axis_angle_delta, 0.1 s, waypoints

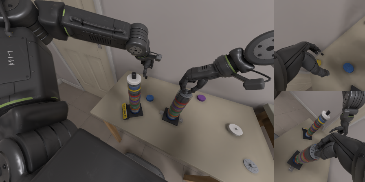R 419 -37 223, 0 -1 -100, 0 100 -1, 4, tips 13 31 105, 20 47 105, 5 48 105, -9 35 47, -18 35 43. L 502 160 201, 0 -1 -100, -100 0 0, 67, tips 13 0 104, 20 -79 105, 5 -79 105, -8 -34 55, -18 -33 50. Base. Camera 123 35 489, 59 29 -75, 44 -90 0

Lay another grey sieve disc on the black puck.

right position: 0.0 0.1 -1.1; rotation: 0.93 0.36 0.01 0.4; gripper: 0.0; thumb: 0.2 1.3 -0.5; index: -0.2 -0.6 -0.2; middle: 0.0 -0.7 -0.3; ring: 0.1 -0.1 0.1; little: 0.0 0.0 0.0
left position: 0.0 0.0 0.0; rotation: 0.86 0.50 -0.01 0.5; gripper: 6.7; thumb: 0.0 0.0 0.0; index: 0.0 0.0 0.0; middle: 0.0 0.0 0.0; ring: 0.0 -0.1 -0.1; little: 0.0 0.0 0.0
base: 0.0 0.0 0.0
